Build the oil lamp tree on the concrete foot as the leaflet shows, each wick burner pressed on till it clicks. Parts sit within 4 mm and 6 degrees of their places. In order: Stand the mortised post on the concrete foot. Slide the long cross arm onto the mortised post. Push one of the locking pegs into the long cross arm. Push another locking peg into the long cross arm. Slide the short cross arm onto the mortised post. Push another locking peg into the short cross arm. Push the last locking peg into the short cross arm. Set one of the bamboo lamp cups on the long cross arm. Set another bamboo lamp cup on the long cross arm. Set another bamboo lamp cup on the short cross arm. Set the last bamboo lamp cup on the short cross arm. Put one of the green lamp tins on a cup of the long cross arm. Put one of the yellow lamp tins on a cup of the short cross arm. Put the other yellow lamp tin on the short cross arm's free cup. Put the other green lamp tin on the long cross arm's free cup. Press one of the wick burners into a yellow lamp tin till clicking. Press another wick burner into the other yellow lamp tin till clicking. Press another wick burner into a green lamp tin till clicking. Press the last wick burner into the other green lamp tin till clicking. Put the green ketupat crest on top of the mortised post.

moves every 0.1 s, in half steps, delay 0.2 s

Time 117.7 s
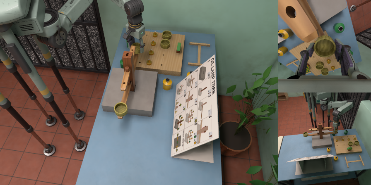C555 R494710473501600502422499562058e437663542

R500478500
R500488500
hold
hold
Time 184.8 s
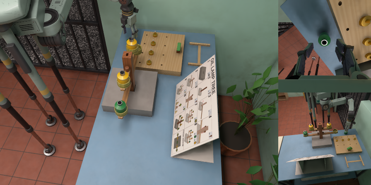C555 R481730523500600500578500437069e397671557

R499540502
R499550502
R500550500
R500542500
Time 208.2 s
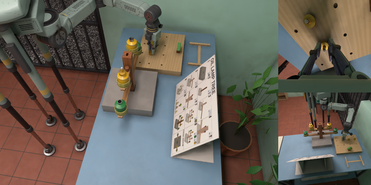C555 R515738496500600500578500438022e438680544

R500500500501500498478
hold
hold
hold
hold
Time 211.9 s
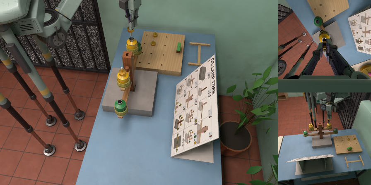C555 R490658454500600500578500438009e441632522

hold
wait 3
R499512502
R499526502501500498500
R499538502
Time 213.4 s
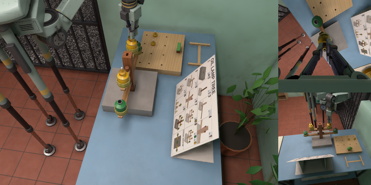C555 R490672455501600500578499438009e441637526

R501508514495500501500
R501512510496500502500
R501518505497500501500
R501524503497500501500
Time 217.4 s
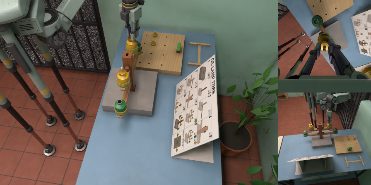C555 R490673455500600498578499438022e441638527

R504462509
R513482529e499506506
R523508551
R532532568
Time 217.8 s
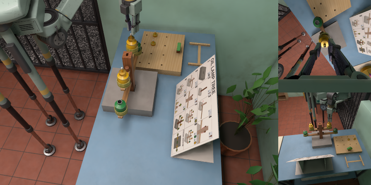C555 R491665457500600498578499438022e440635526

R536546577
R537556578
R536560577
R537562578
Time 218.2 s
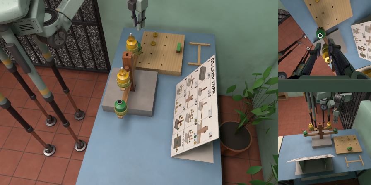C555 R497672470500600498578499438022e438642532

R536562577503500499500
R537562575
R537564575e486526520
R533566573e484516516
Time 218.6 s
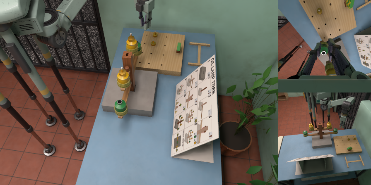C555 R506687489499600499578500438022e436651539

R532566571e487518513
R532572568e494534515
R529576564
R526582555
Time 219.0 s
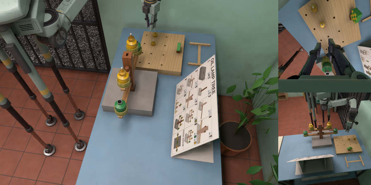C555 R513702505499600499578500438022e433656542

R521584543503500499500
R514576527
R506558513
R501536503
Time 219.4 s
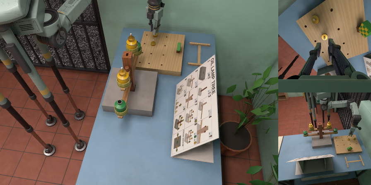C555 R518720516499600500578501438022e433666545

R500522500501500498500
R500510500
hold
hold
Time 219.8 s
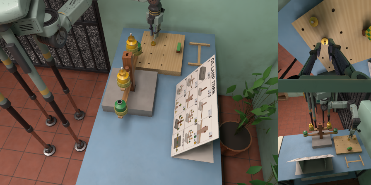C555 R519727517500600500578500438022e433670546

hold
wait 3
R501514498
R501528498
R501542498
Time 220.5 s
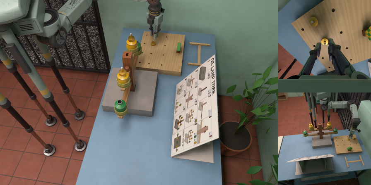C555 R519727517500600500578500438022e433670546

R498548499
R498538499
R499524502
hold
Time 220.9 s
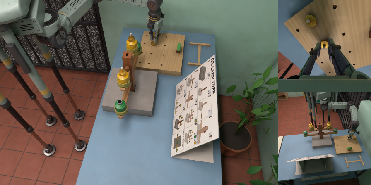C555 R519735517500600500578500438022e433674546

hold
R500500500498500499478
hold
hold
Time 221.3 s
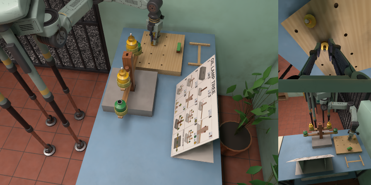C555 R519738517500600500578500438022e433676546

R501498498
hold
hold
hold
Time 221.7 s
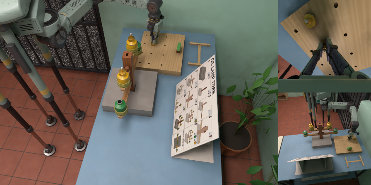C555 R519738517500600499578500438010e433676546

hold
hold
hold
R500486500
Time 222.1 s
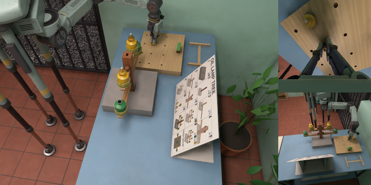C555 R519738517500600499578500438009e433676546

R500470500
R500454500
R500446496
R501438470
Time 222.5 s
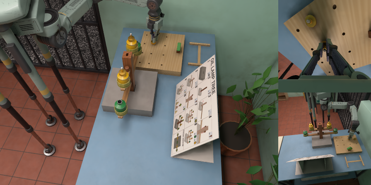C555 R519734517500600500578499438009e433674546

R500438442
R500444418
R500452407e535478472
R501456401e540480468
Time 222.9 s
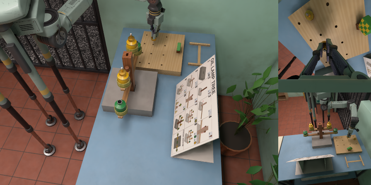C555 R519721508500600500578499438009e435667544

R500458395e543476463
R500462398e543476458
R501466396
R502464392
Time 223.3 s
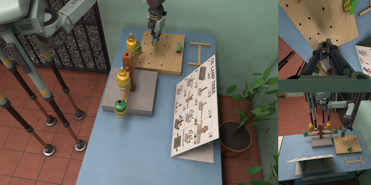C555 R519711486500600500578500438009e443662537

R501462393
R500462395
R499466397
R497466396
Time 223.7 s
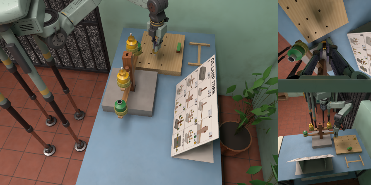C555 R519704465500600500578500438009e453656526

R495464392
R489462393
R484464395
R478464401e525484431
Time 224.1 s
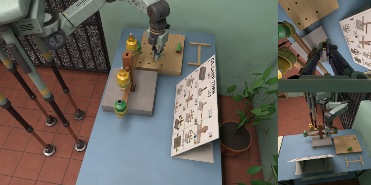C555 R518695439500600500578500438009e462650511

R472466402
R462466400
R454466405
R445466413
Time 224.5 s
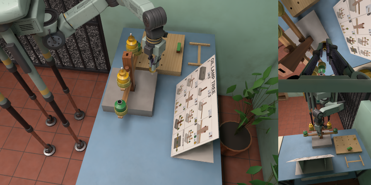C555 R513687417500600500578500438009e468646495

R435468417
R424472424e500484453
R415474431e507504457
R413482439e506506459
